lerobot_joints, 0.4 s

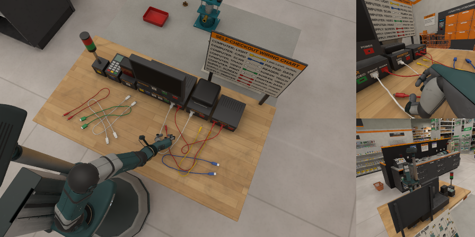R joints -68 31 126 -34 62, 241 546 886, -30 68 -67, 92 40 0, 13, tips 18 27 107, 18 66 108, 6 44 74. Torso joints 570. Base. Camera 454 261 2088, -15 31 -94, 91 42 0
{"j1.pos": -68.0, "j2.pos": 30.6, "j3.pos": 126.3, "j4.pos": -34.5, "j5.pos": 61.7, "grip.pos": 13, "thumb_x.pos": 17.7, "thumb_y.pos": 27.1, "thumb_z.pos": 106.5, "index_x.pos": 17.5, "index_y.pos": 66.3, "index_z.pos": 108.1, "middle_x.pos": 6.1, "middle_y.pos": 43.6, "middle_z.pos": 73.8, "t1.pos": 569.6, "forward.pos": 0.0, "left.pos": 0.0, "turn_left.pos": 0.0}

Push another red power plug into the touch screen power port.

{"j1.pos": -68.7, "j2.pos": 31.9, "j3.pos": 124.6, "j4.pos": -34.1, "j5.pos": 61.6, "grip.pos": 13, "thumb_x.pos": 17.7, "thumb_y.pos": 26.9, "thumb_z.pos": 106.5, "index_x.pos": 17.5, "index_y.pos": 66.3, "index_z.pos": 108.1, "middle_x.pos": 6.1, "middle_y.pos": 43.6, "middle_z.pos": 73.9, "t1.pos": 569.6, "forward.pos": 0.0, "left.pos": 0.0, "turn_left.pos": 0.0}
